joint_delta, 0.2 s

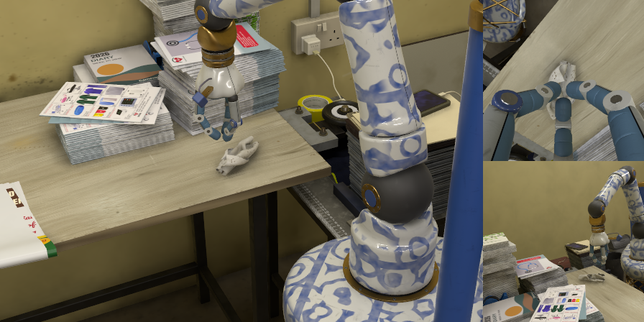R joints 38 13 16 107 -4 61 9, 432 -169 858, -1 0 -100, 86 -50 -1, 8, tips 0 -12 147, 11 6 147, -11 6 147. Torso joints 359. Camera -121 1049 1648, 33 -77 -54, -93 -37 -4

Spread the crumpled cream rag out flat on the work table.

R502509498494500502499499t500500500i500500500m500500500
